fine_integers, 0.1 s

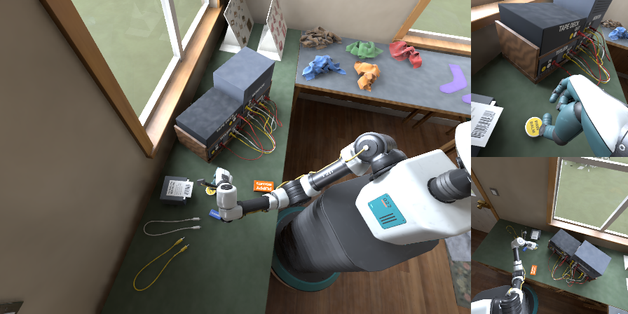R 526 -372 129, 34 -23 -91, -54 -84 1, 11, tips 17 28 106, 18 66 108, 7 43 74, -10 40 66, -21 39 59. Base. Camera 575 11 1054, -17 -45 -88, -95 31 3
52592,-37159,12875,28318,-8245,6082,1137,1750,2820,10647,1755,6573,10772,658,4342,7406,-980,4047,6613,-2115,3949,5914,0,0,0

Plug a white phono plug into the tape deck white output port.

52497,-37272,12902,28311,-8253,6087,1119,1747,2839,10650,1769,6555,10788,658,4347,7349,-982,4047,6614,-2086,3967,5912,2631,4525,505
